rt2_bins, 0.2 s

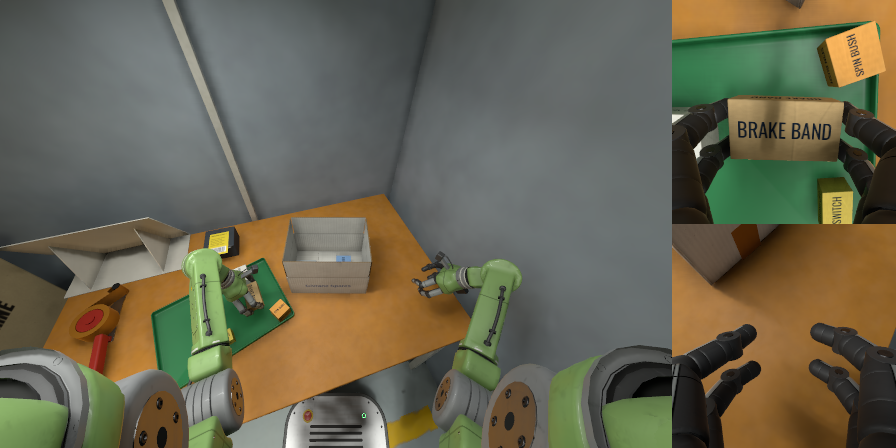R 483 -300 116, 40 41 -82, 71 -71 0, 45, tips 19 -30 146, 18 31 147, -18 31 147, -18 -30 147. L 442 289 77, 11 -20 -97, -89 -46 0, 84, tips 18 51 147, 18 -49 147, -18 -49 147, -18 50 146. Base. Head 0 48. Camera 111 0 814, 67 0 -74, 0 -100 0

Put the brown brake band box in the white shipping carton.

0 128 128 128 128 128 128 164 128 128 128 128 128 128 128 128 128 128 128 128 149 123 169 125 131 103 116 128 128 128 128 128 128 128 128 128 128 128 128 128 128 128 128 128
